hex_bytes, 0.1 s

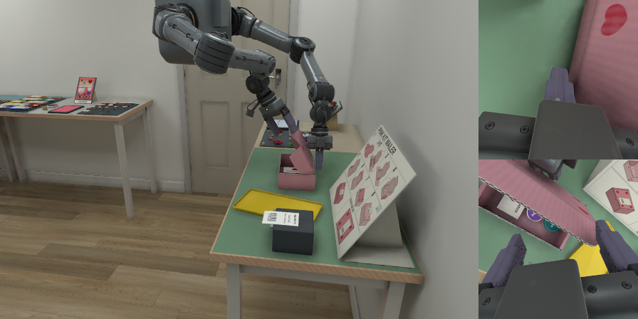R 170 394 1272, 50 86 -7, 51 -36 -78, 94. L 312 548 1291, -1 96 -28, -99 3 13, 0. Base. Camera 605, 0 37 93, 100 1 0

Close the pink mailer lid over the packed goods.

7FD80383478188F7E50008038337FE800800800FFF800800800
